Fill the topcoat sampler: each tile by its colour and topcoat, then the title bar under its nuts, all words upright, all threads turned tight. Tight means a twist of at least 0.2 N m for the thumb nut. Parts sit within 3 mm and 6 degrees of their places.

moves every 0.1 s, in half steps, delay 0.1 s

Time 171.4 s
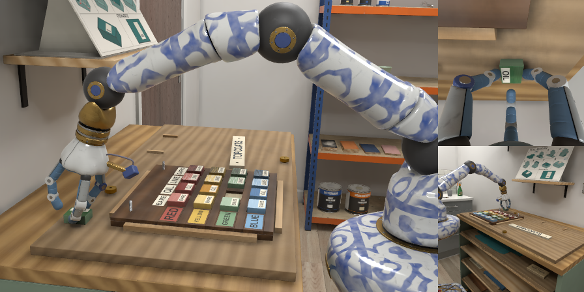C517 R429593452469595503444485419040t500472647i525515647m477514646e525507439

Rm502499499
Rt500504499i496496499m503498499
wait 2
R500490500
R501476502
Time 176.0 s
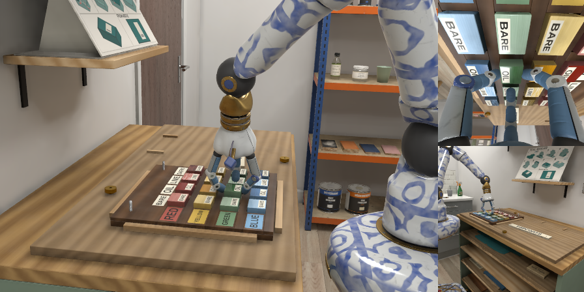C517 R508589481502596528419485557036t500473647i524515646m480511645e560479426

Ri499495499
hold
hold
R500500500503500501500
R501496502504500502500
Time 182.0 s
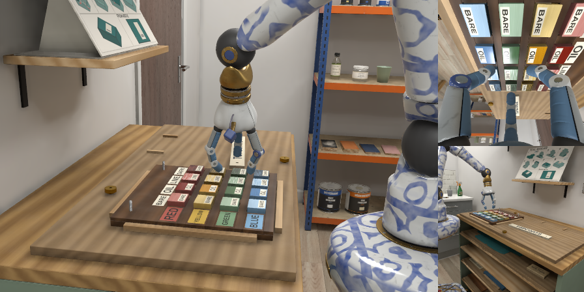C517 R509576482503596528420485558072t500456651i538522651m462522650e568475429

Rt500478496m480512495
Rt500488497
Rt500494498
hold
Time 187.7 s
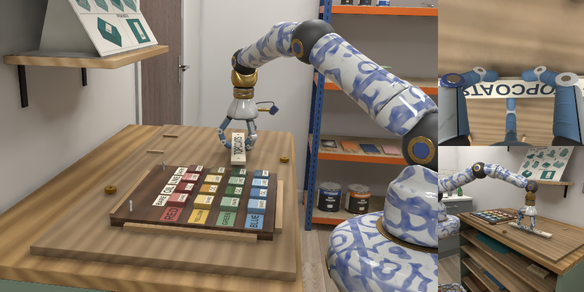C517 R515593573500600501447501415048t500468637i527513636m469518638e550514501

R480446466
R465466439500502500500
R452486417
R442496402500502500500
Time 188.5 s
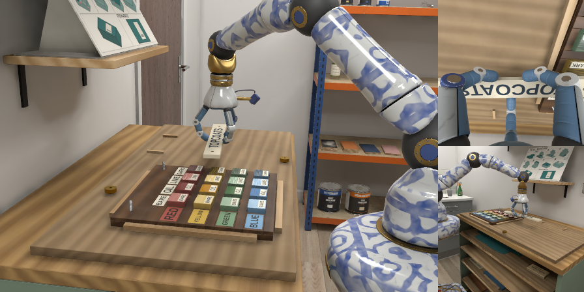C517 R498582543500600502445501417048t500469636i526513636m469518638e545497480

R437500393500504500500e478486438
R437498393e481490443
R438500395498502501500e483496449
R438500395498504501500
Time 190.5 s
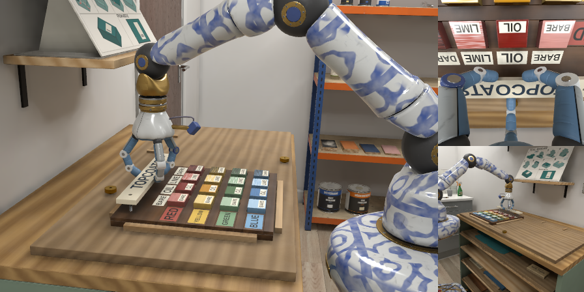C517 R464587485499600500439499421048t500469636i526513636m469518637e533497452

R500504500m510495496
hold
R501500502t500501500
R499500503
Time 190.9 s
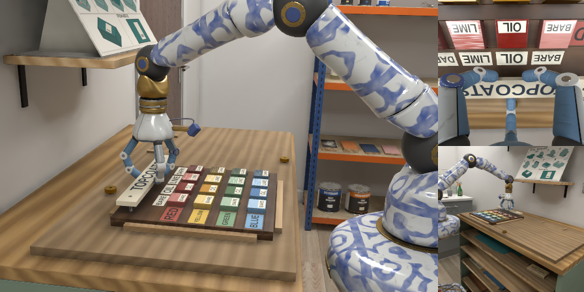C517 R464588485498600499439498421049t500468636i526513636m469518637e533497452

R498500501
R499500498i495502499
hold
R502500499
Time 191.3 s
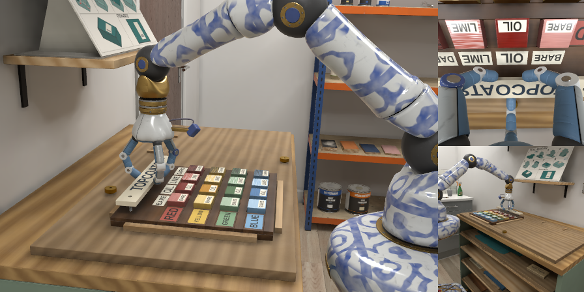C517 R464589485498600499439499421049t500468636i526513636m469518637e533498452

R503500501
hold
R500502500
R500506500
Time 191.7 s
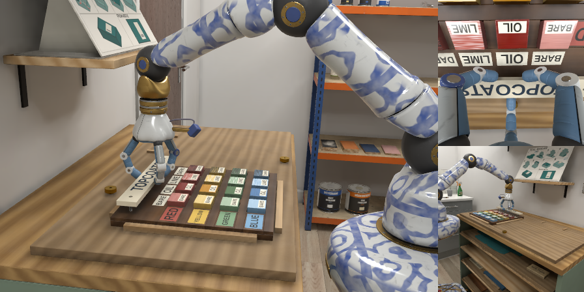C517 R464589485498600499439498421049t500468636i526513636m469518637e533497452

R500506500
R500504500
hold
hold
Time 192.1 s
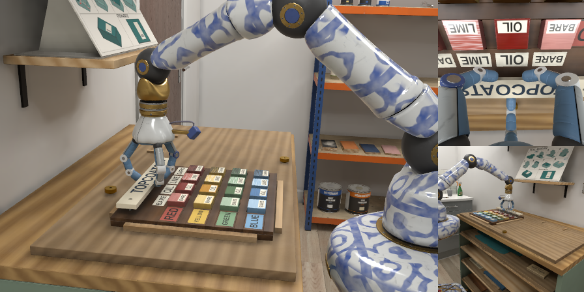C517 R464590485498600499439499421049t500468636i526513636m469518637e533498452

hold
R500500500
R500504500
R500512500502500499500
R500516500
R500512500
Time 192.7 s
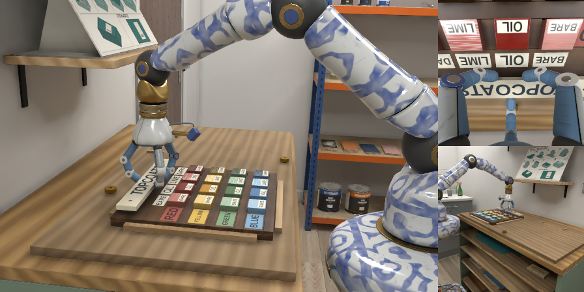C517 R464591485499600500439499421049t500468636i526513636m469518637e532498452

R501508502
hold
Ri495503499
hold
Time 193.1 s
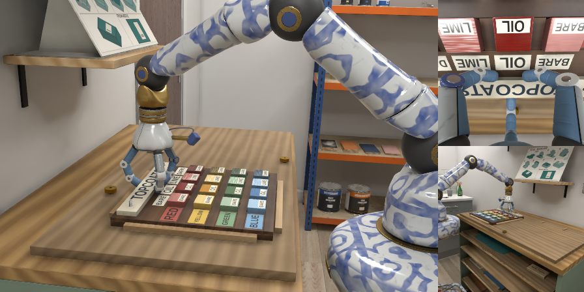C517 R464593485499600500439499421049t500468636i526513636m469518637e532499452

hold
Ri498501499m505497498
Rt500500499i500499500m501500500
R500498500t500499501i501500501m499500501
Rt500498502i501501503m499501503
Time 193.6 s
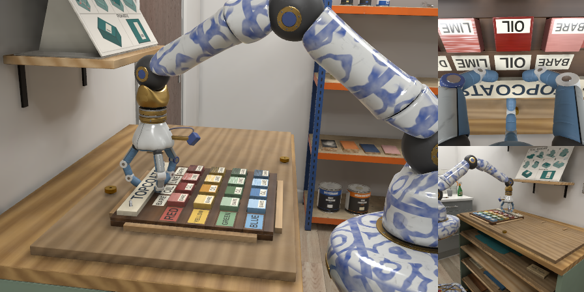C517 R464593485499600500439499421050t500468636i527513636m468519637e532499452

Rt500499502
hold
R500500500t500497503i502502504m497502504
R500496500t500496503i502502504m497502504
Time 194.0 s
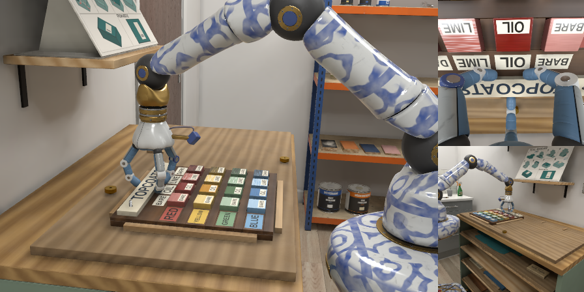C517 R464593485498600500439499421052t500467638i528514639m468519640e532499452

R500492500t500495504i504504506m495503506
R500490500t500495503i506506505m495503505
R500486500i505504502m496502504
R500482500i503503499m501499499
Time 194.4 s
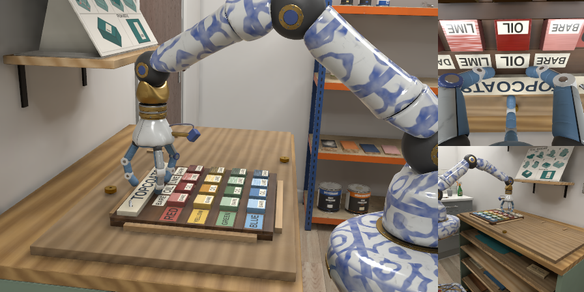C517 R464591485499600500439499421065t500461643i533519646m463522646e532498452

R500480500i501501497m502498497
R500484500
R500480500
R500470500
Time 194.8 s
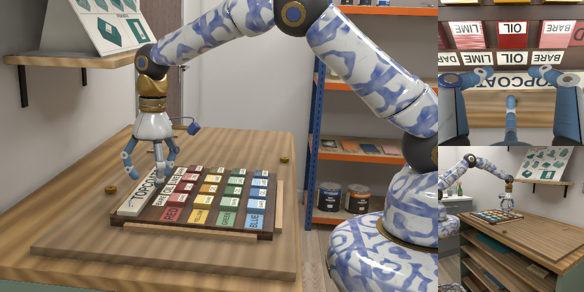C517 R464587485499600500439499421065t500459643i535520643m464520644e533497452

R500468500e506492491
R500476500e504496492
R499486498
hold
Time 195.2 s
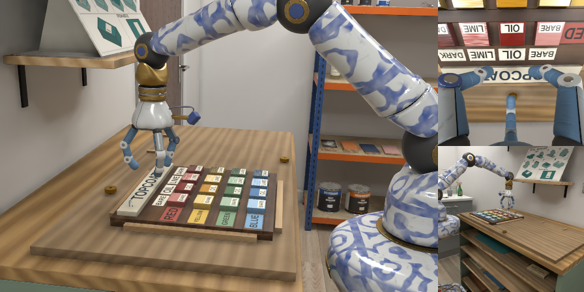C517 R464582485499600500439499421066t500459643i535520643m464520643e535496451

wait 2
Rt500498501i502501501m499501501
Rt500488504i510506504m490506504
Rt500473506i522513506m481511506
Rt500463502i531518503m471517503
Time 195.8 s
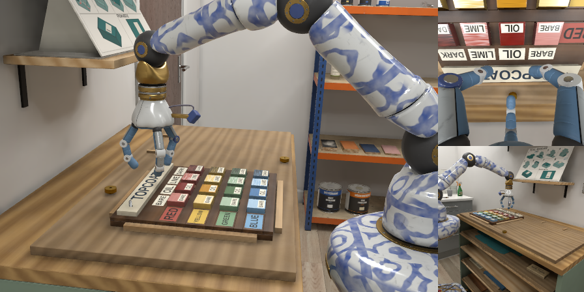C517 R464581485499600500439499421071t500456645i538522644m462522645e535496451

Rt500471499i523513500m474515499
Ri516509498
Rt500494498m492505498
hold
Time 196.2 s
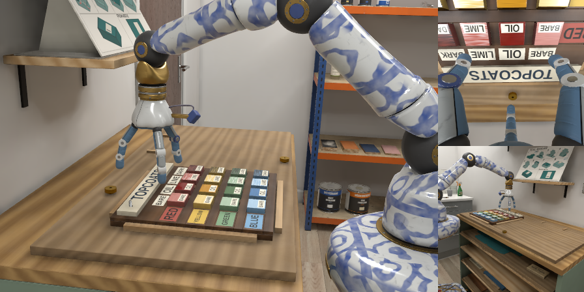C517 R464581485499600500439499421141t500420647i567539648m432539647e535496451

Rt500499500
R501500502t500507501i497498500m504498500
R506500506t500515500i492496500m509495500
R518498512t500512500i490494500m510494500
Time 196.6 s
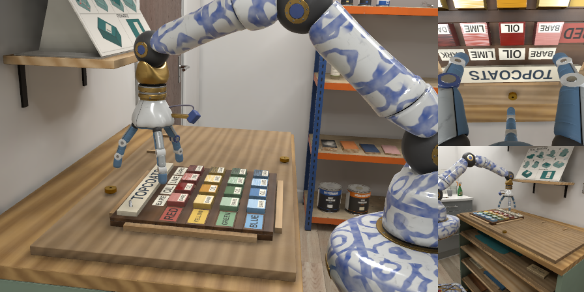C517 R464581485499600500439499421142t500419647i570540647m430541647e535496451

R540498531500498500500t500509499i491495499m510494499
R563500552t500505500i491495500m510494500
R581498568t500504500i491495500m510494500
R594498577t500504500i490494500m511494500
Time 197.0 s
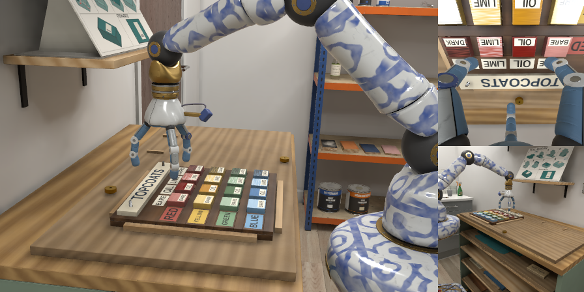C517 R472581492499600500439499420117t500434647i558534647m443533646e539492453

R599500581500498500500t500505500i491494500m510494500
R599500581t500507500i491494500m510494500
R597502582t500508500i490494500m510494500
R596504580501498497500t500509500i490494500m510494500
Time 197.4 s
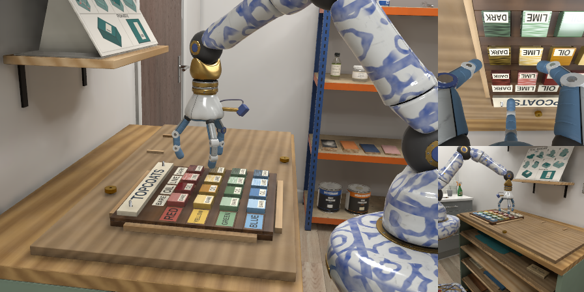C517 R493581509498600500440499420096t500440647i547527647m455526647e549485460

R597504582t500509500i490494500m510494500e524494529
R599504581t500508500i489494500m510494500
R598504579t500508500i489494500m510494500
R599506581t500511500i489494500m510494500
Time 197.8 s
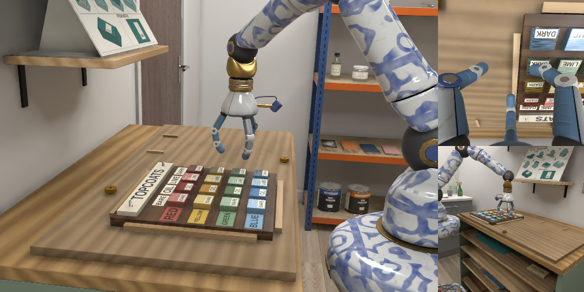C517 R514582527499600500441500419071t500450647i536520647m466519647e556483467

R597506582t500512500i495497500m505498500
R593506580500498500500t500512500i495497500m505498500
R584504569t500513500i496498500
R568504556t500502499i495497499m504497499
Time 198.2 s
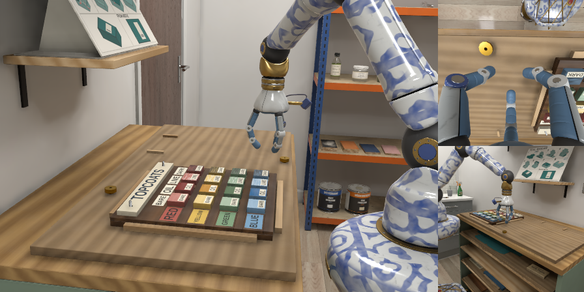C517 R535584545499600500441499419049t500463647i527515647m475515647e561484477

R542502535502500499500t500505498i491495497m508495497
R521502517t500503500i499500500m500499500
R507500507t500505499i497498499m502499499
Rt500500501i504502501m496502502
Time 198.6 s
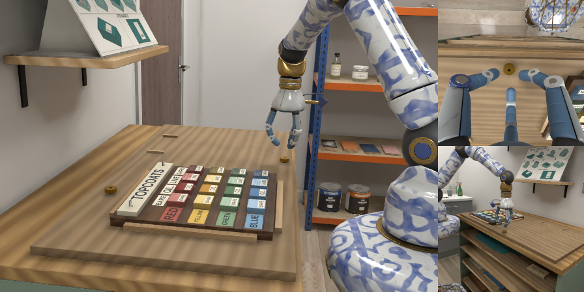C517 R546584553499600500442500419034t500471646i520511645m480511645e564486482

Rt500499500i501500500m499501500
Rt500500501i503502501m497502501
hold
R500504500
R498512501t500501500
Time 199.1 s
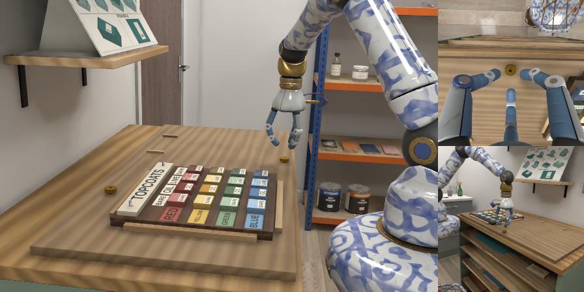C517 R546584553500600500442500419038t500472647i523513646m477513646e564486482

R498526501499500498500
R498536501
R498542501
R498540501e483516511
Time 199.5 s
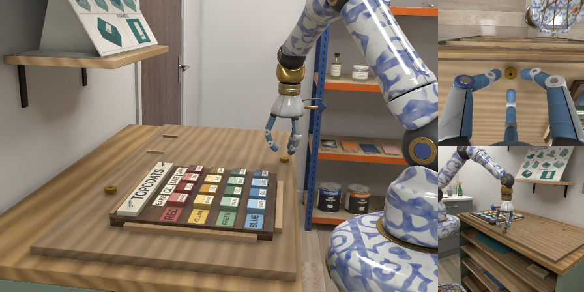C517 R545589554500600500442500419038t500473647i523513647m476514646e562488484

R500526500
R499514498
hold
hold
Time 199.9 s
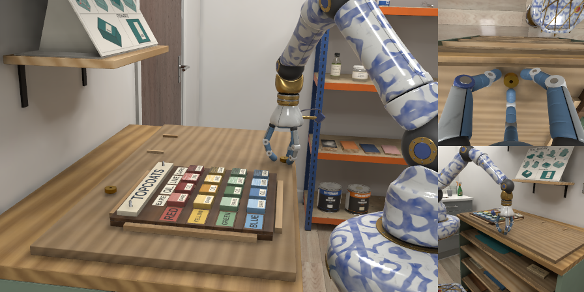C517 R545596554500600500442500419038t500473647i523514647m476514646e560491486

Rt500503500i497498500m503498500
Rt500505500i496497500m504498500
Ri495497500
Rt500505500i495497500m504497500
Rt500505500i495498500m504497500
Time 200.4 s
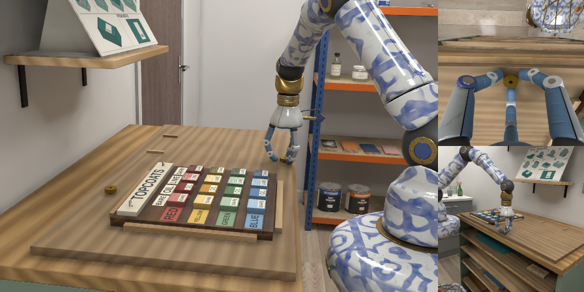C517 R545596554500600500442500419031t500477647i520511647m479512647e560491486

Rt500505500i495498500m504497500
Rt500505500i495497500m504498500
Rt500501499i498499499m501500499
R500502500t500504498i495496497m505497498
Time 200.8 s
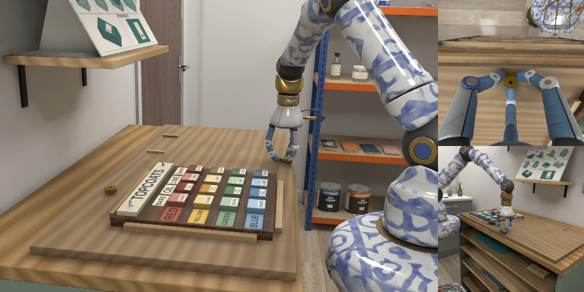C517 R545596554500600500442500419023t500480647i516510647m482510647e560490486

Rt500505497i494496496m506497497
hold
hold
R500490500
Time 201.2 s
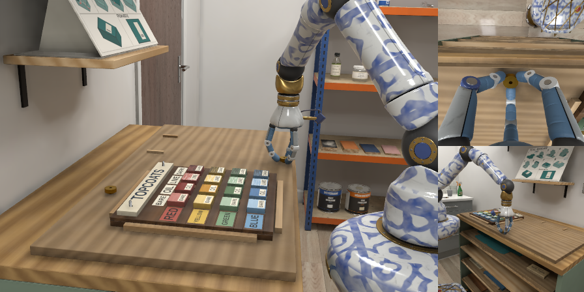C517 R545596554500600500442500419022t500481646i516509646m483510646e560491486

R500478500
R496456498500498500500
R486440493500494500500
R461448480500484500500
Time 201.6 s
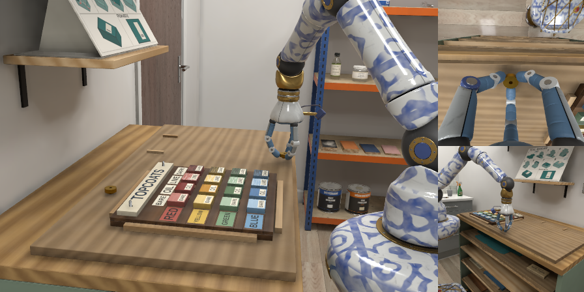C517 R545591554500600500442500418022t500481646i516509646m483510646e561489484

R434466469500472500500
R406484456500462500500
R389494449500456500500
R381500444500452500500
